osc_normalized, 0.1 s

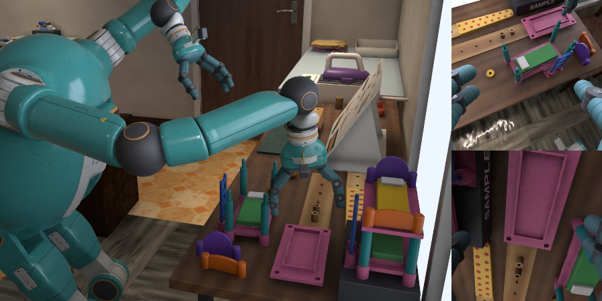R 660 -228 130, 11 9 -99, -99 -5 -12, 115, tips 0 -67 146, 12 65 147, -12 65 147. L 424 36 295, 56 -39 -73, -57 -82 0, 99, tips 0 59 146, 12 -58 146, -12 -58 147. Base. Camera 611 -1115 599, -12 92 -37, 99 13 -1

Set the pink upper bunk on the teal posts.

[0.009, 0.027, -0.059, -0.023, 0.053, -0.090, -0.83, 0.000, 0.000, 0.000, 0.000, 0.000, 0.000, 0.000, 0.000, 0.000, 0.000, 0.000, 0.000, 0.000, 0.000, 0.000, -0.58, 0.000, 0.000, 0.000, 0.000, 0.000, 0.000, 0.000, 0.000, 0.000, 0.000, 0.000, 0.000]
